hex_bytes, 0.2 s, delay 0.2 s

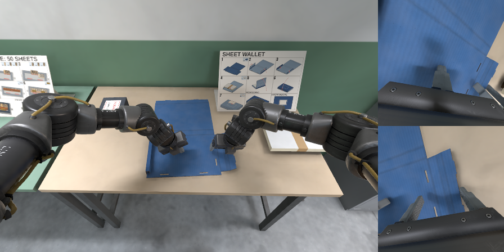R 144 656 461, -10 94 33, 100 9 3, 89. L -35 673 467, 33 90 28, 90 -39 20, 0. Base. Head 0 48. Camera 1510, 0 74 67, 100 0 0

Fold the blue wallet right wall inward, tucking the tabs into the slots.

8247A676F83D8097F44868057FA7F0800800800FFF800800800800800
